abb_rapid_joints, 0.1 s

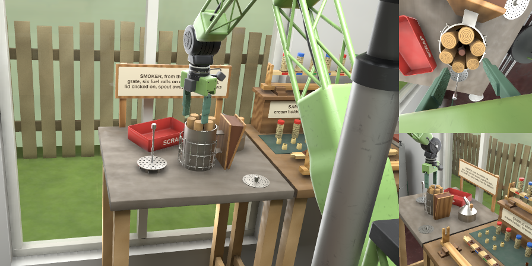R joints -9 33 99 0 48 -111, 840 129 173, 0 0 -100, -86 -50 0, 72. Torso joints 575. Base. Camera -446 497 681, 88 -27 -39, -25 -96 9
MoveAbsJ [-9.3,33.2,98.5,0.1,48.3,-111.1], vmax, fine, tool0;
g_MoveTo 72.1;
Set_torso [574.7];
Set_base [0.0,0.0,0.0];

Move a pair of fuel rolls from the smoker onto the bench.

MoveAbsJ [-9.3,34.2,99.4,0.3,46.5,-111.1], vmax, fine, tool0;
